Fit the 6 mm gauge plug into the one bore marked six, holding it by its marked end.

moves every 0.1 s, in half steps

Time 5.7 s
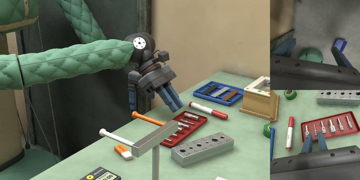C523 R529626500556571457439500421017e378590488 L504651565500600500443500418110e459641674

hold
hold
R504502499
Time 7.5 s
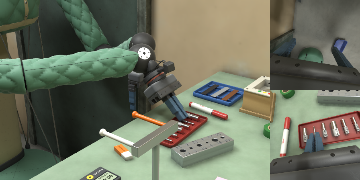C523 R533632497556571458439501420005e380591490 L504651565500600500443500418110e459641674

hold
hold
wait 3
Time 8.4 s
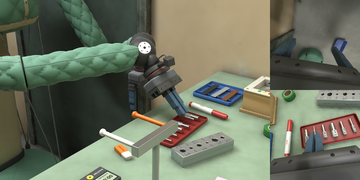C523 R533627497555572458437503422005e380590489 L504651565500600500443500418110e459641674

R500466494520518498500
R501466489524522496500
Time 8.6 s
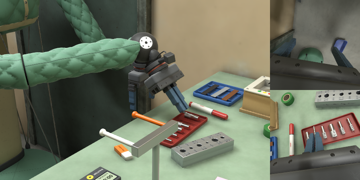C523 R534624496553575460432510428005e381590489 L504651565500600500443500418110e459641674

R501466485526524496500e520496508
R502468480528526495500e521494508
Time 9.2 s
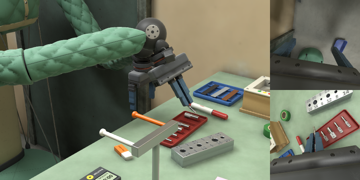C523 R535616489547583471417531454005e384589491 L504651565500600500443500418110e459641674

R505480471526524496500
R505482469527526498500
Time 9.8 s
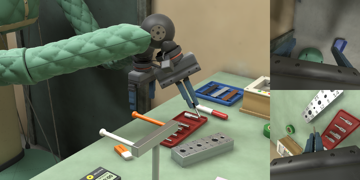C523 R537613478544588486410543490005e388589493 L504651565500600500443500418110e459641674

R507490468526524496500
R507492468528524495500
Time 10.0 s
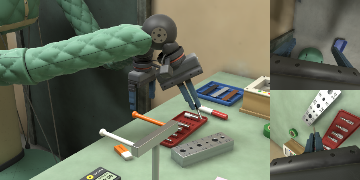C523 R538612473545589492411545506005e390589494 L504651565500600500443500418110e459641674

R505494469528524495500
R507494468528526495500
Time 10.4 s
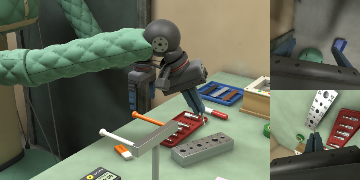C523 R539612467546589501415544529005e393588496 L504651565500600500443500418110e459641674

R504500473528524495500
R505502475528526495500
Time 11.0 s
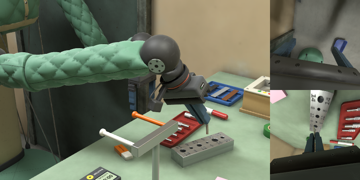C523 R541614458553583516431531566005e396589498 L504651565500600500443500418110e459641674

R501508491526524496500
R500508494527524498500
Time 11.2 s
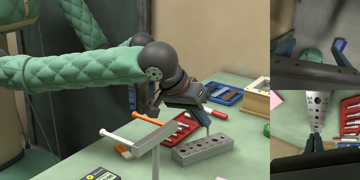C523 R542616457556581519438525575005e397590499 L504651565500600500443500418110e459641674

R499508498528524497500
R498508501528526495500
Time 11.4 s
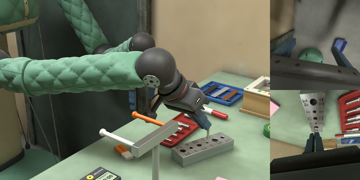C523 R542617457559578523446517582005e397591500 L504651565500600500443500418110e459641674

R499506503528526495500
R499502503528524495500
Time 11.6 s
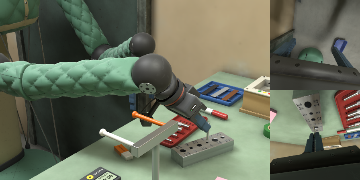C523 R542618457562575524453511587005e396593502 L504651565500600500443500418110e459641674

R499502504522518497500
R499500504514514498500
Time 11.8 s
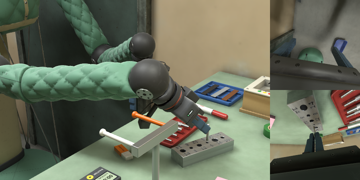C523 R542619457565571527460502592005e395595503 L504651565500600500443500418110e459641674

R499496504508508498500
hold
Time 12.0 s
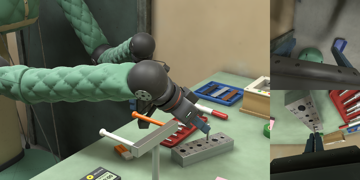C523 R542618457566570527462500593005e395596503 L504651565500600500443500418110e459641674

hold
hold
R499500503499500503500
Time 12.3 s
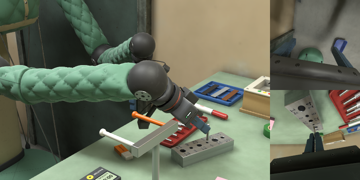C523 R542618457566570527462500593005e395597503 L504651565500600500443500418110e459641674

R499504503
R501504504
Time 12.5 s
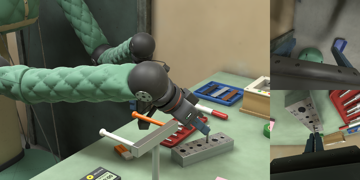C523 R542620457565571526462500593005e395596503 L504651565500600500443500418110e459641674

R499502504
R499500503e523490512
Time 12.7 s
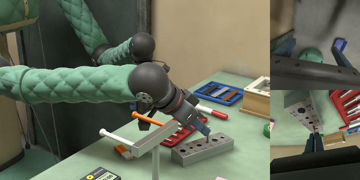C523 R542620457565571526462500593005e395596503 L504651565500600500443500418110e459641674

R498500501
R499500504 L499498503
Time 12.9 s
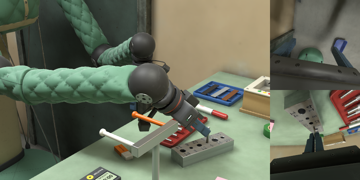C523 R542621457565571527462500593005e396597504 L504651565500600500443500418110e459641674

R499502503
hold
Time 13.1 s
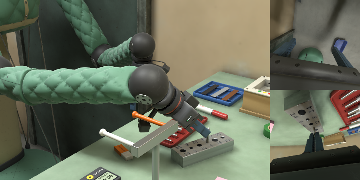C523 R542621457565571526462500593005e396597504 L504651565500600500443500418110e459641674

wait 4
R499494503
hold
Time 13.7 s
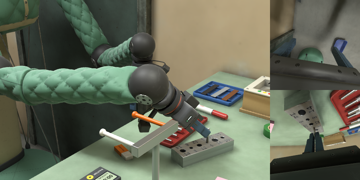C523 R542621457565571527462500593005e396597504 L504651565500600500443500418110e459641674

hold
hold
R497500503
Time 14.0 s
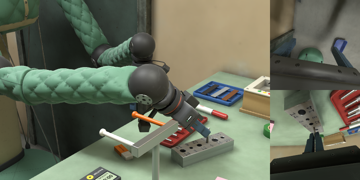C523 R542621457565571526462500593005e396597504 L504651565500600500443500418110e459641674

R497504503
R499506503
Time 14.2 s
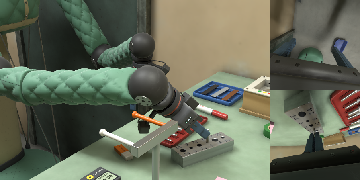C523 R542622457565571526462500593005e395597504 L504651565500600500443500418110e459641674

R499506503
R499506503
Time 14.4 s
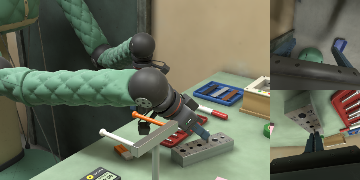C523 R542623457565571527462500593005e395597505 L504651565500600500443500418110e459641674

R499506503
R499504503
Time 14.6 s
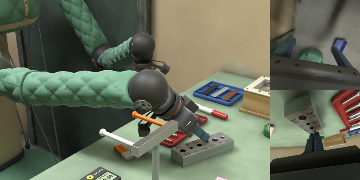C523 R542624457565571527462500593005e395598505 L504651565500600500443500418110e459641674

R499504503
R499502503
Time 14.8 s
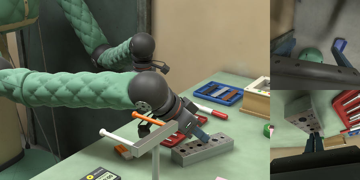C523 R542625457565571527462500593005e395598505 L504651565500600500443500418110e459641674

R499500503
hold
hold
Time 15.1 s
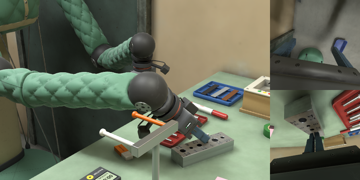C523 R542625457565571527462500593005e395598505 L504651565500600500443500418110e459641674

R499500503498500501525
hold
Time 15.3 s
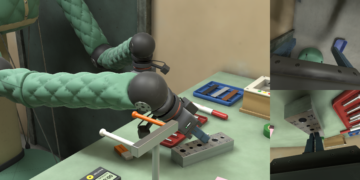C523 R542625457566571526462501593005e395598505 L504651565500600500443500418110e459641674

R499500503501500502500
R501494504
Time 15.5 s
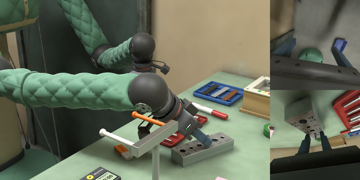C523 R542626457565571527462500593030e395598505 L504651565500600500443500418110e459641674

R497488503
R492484502
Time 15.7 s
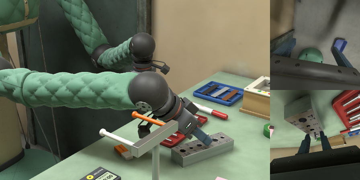C523 R541625457565571527462500593030e395598505 L504651565500600500443500418110e459641674

R487472498
R482458495
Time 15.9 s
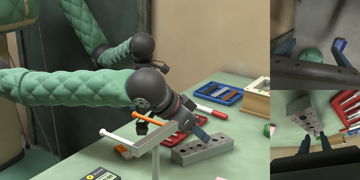C523 R540622456565571526462500593030e394598504 L504651565500600500443500418110e459641674

R477440493
R477426493
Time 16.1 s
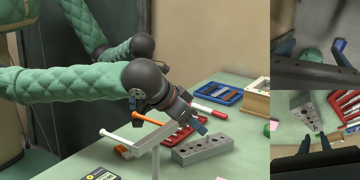C523 R537615455565571526462500593030e392597502 L504651565500600500443500418110e459641674

R479420494
R482422495e509476489
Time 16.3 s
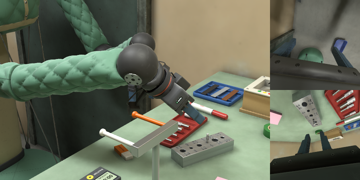C523 R535607454565571526462500593030e390596499 L504651565500600500443500418110e459641674

R485436499
R491454499
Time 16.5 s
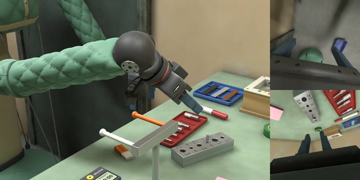C523 R534602454565571526462500593030e390595498 L504651565500600500443500418110e459641674

R496474501
hold
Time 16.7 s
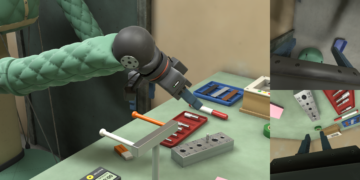C523 R534599454565571526462500593030e390594498 L504651565500600500443500418110e459641674

R499494503
hold
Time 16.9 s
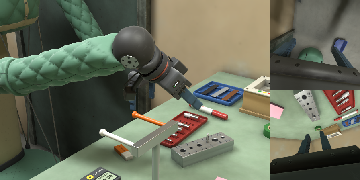C523 R534599454565571527462500593030e390594498 L504651565500600500443500418110e459641674

hold
hold
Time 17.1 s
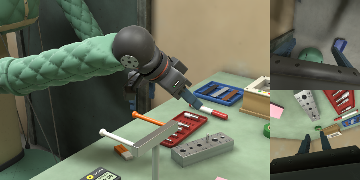C523 R534599454565571527462500593030e390593498 L504651564500600500443500418110e459641674

hold
R499496503
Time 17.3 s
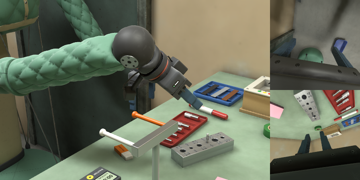C523 R534599454565571527462500593030e390594498 L504651565500600500443500418110e459641674

hold
hold
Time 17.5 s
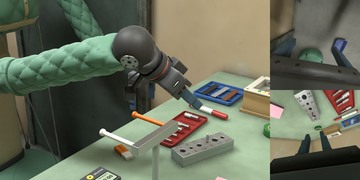C523 R534599454565571527462500593030e390593498 L504651565500600500443500418110e459641674

hold
